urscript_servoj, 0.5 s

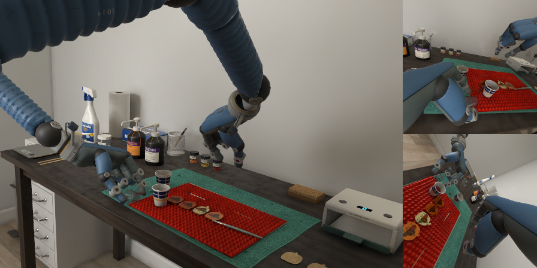R joints 115 5 12 62 -130 36 42, 918 -114 925, 50 2 -87, 2 100 3, 28, tips 26 37 199, 28 112 199, 11 70 120, -18 65 106. L joints 92 45 51 105 -9 21 -18, 705 104 796, 6 -71 -70, -100 -9 0, 33, tips 26 -34 198, 27 -117 200, 11 -70 120, -18 -65 106. Torso joints 245. Camera -22 -790 1288, 74 63 -24, 65 -75 6
servoj([2.0044, 0.0804, 0.2087, 1.0842, -2.2744, 0.6284, 0.7320]) # right
rq_move(209) # right
set_thumb([0.026, 0.037, 0.199]) # right
set_index([0.028, 0.112, 0.199]) # right
set_middle([0.011, 0.070, 0.120]) # right
set_ring([-0.018, 0.065, 0.106]) # right
servoj([1.6018, 0.7785, 0.8971, 1.8388, -0.1537, 0.3679, -0.3067]) # left
rq_move(200) # left
set_thumb([0.026, -0.034, 0.198]) # left
set_index([0.027, -0.117, 0.200]) # left
set_middle([0.011, -0.070, 0.120]) # left
set_ring([-0.018, -0.065, 0.106]) # left
set_torso([0.245])

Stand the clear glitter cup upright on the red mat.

servoj([2.0040, 0.0804, 0.2081, 1.0832, -2.2746, 0.6295, 0.7327]) # right
set_index([0.027, 0.112, 0.199]) # right
set_middle([0.010, 0.070, 0.119]) # right
set_ring([-0.018, 0.065, 0.107]) # right
servoj([1.5940, 0.7774, 0.9021, 1.8379, -0.1582, 0.3748, -0.3050]) # left
rq_move(229) # left
set_thumb([0.026, -0.046, 0.198]) # left
set_index([0.028, -0.103, 0.200]) # left
set_middle([0.010, -0.070, 0.120]) # left
set_ring([-0.018, -0.064, 0.106]) # left
